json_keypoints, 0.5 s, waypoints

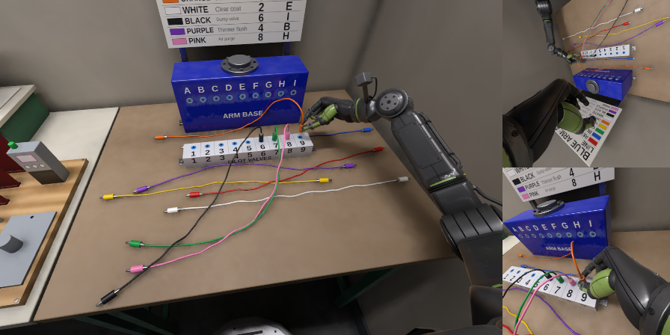R 602 -239 93, 0 76 -65, 100 -1 -1, 2, tips 15 34 124, 16 57 125, 7 45 62, -10 43 56, -22 42 51. L 630 162 483, 80 1 -60, 39 75 54, 14, tips 15 -26 125, 15 -67 125, 6 -44 75, -10 -40 66, -21 -39 59. Base. Head -8 49. Camera 101 -12 505, 65 -9 -75, -14 -99 0
{"right": {"points": [602.4, -329.6, 170.9, 591.5, -238.6, 92.7, 613.2, -238.8, 92.5], "thumb": [15.3, 34.3, 123.8], "index": [15.9, 57.1, 125.4], "middle": [6.7, 44.9, 62.5], "ring": [-10.2, 43.1, 55.9], "little": [-22.0, 42.2, 50.9]}, "left": {"points": [533.7, 160.7, 554.0, 636.7, 174.9, 491.7, 623.5, 149.3, 473.4], "thumb": [15.4, -26.3, 124.6], "index": [15.3, -67.2, 125.1], "middle": [6.1, -43.7, 74.6], "ring": [-9.8, -40.2, 66.5], "little": [-21.0, -38.8, 59.4]}, "base": [0.0, 0.0, 0.000], "head": [-0.140, 0.847]}

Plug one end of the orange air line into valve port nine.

{"right": {"points": [603.6, -331.7, 158.6, 594.2, -240.1, 81.0, 614.2, -240.2, 81.0], "thumb": [16.0, 46.8, 119.7], "index": [17.9, 45.1, 120.4], "middle": [6.6, 44.6, 62.9], "ring": [-10.2, 42.8, 55.7], "little": [-21.5, 41.8, 50.9]}, "left": {"points": [533.5, 160.7, 554.0, 636.6, 175.0, 491.9, 623.4, 149.2, 473.4], "thumb": [15.3, -25.5, 124.0], "index": [15.4, -67.4, 124.9], "middle": [6.0, -43.7, 74.9], "ring": [-9.8, -40.2, 66.6], "little": [-21.3, -38.7, 59.9]}}
